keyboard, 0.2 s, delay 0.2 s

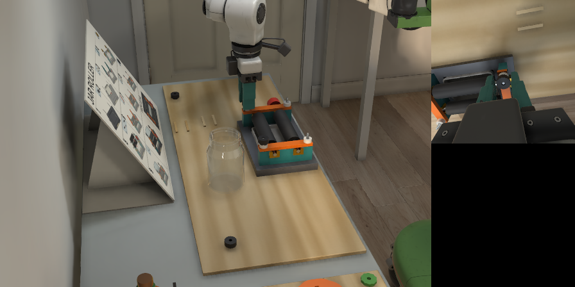R 57 701 1294, 0 100 0, -19 0 98, 29. Base. Camera 796, -1 54 84, 100 3 0

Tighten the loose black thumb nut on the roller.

> x17
